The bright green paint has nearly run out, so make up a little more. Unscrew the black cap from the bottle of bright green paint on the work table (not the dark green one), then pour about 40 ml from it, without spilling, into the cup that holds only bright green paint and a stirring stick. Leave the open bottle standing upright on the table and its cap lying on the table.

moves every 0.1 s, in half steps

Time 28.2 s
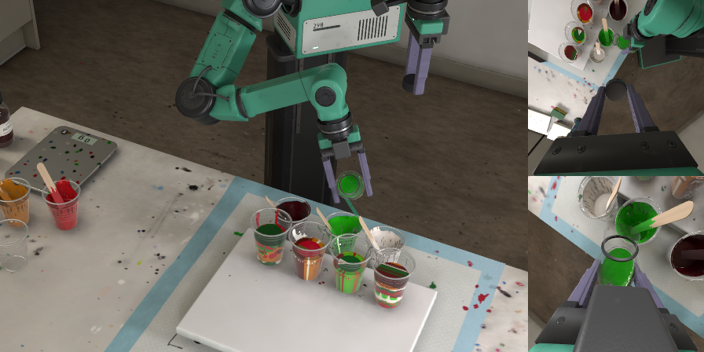C540 R552794589527594477404526496056e474764632 L573720583500600500482500598039e597679651

hold
hold
hold
hold
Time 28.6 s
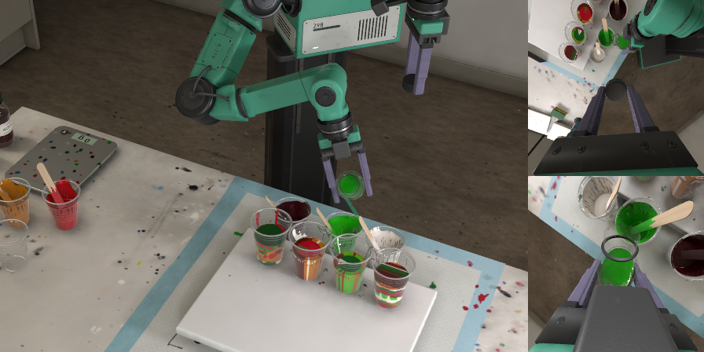C540 R552794589527594477404526496056e474764632 L573720583500600500482500598039e597679651

hold
hold
hold
hold
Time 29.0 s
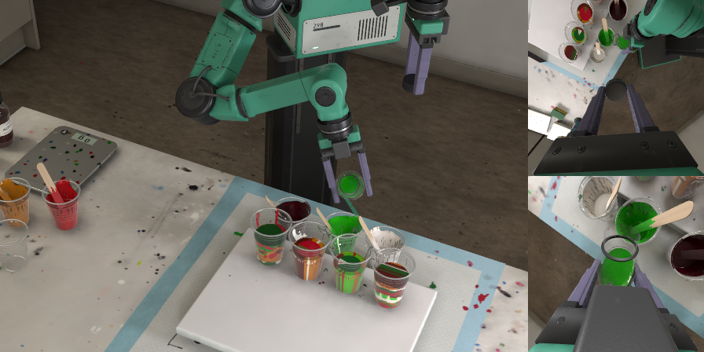C540 R552794589527594477404526496056e474764632 L573720583500600500482500598039e597679651

hold
hold
hold
hold
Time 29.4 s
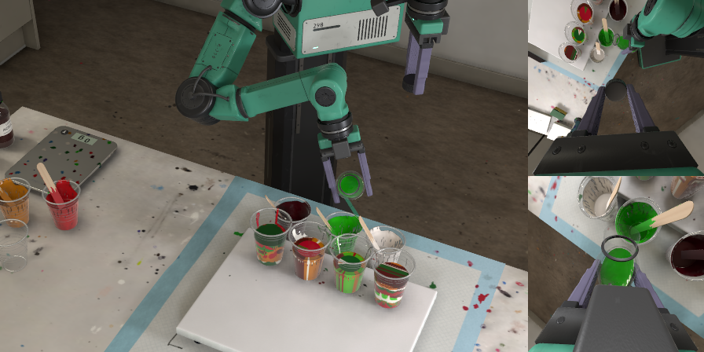C540 R552794589527594477404526496056e474764632 L573720583500600500482500598039e597679651

hold
hold
hold
hold
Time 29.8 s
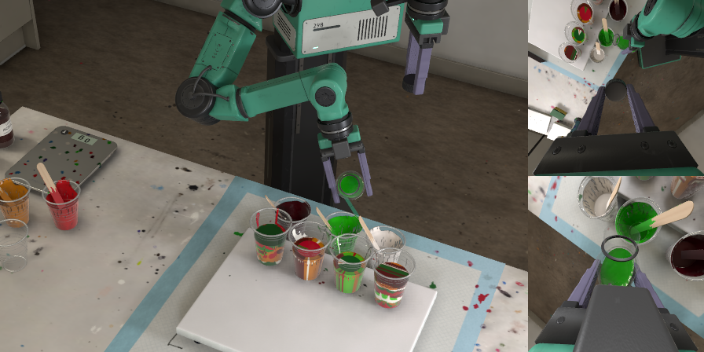C540 R552794589527594477404526496056e474764632 L573720583500600500482500598039e597679651

hold
R501500506514500498500
R502502508527500496500
R502502508535500495500
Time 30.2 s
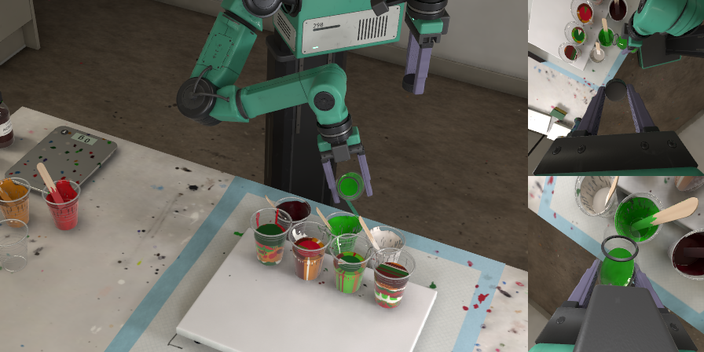C540 R553794590528595486404528498056e475764631 L573720583500600500482500598039e597679651

R502500508537500494500
R502496510536500492500e513492481
R503492512536500492500e504482476
R501486513537500494500e504476471
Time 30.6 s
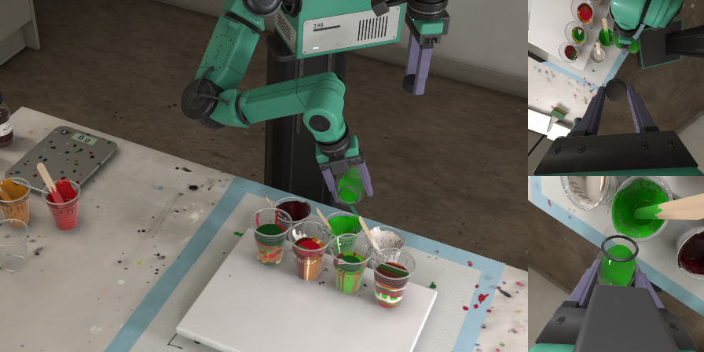C540 R553794592533593513406533507056e477763627 L573720583500600500482500598039e597679651

R501482511535500495500e502472471
R502482508529500495500e502476475
R501484506520500495500e503482483
R501488506514500496500e501488488
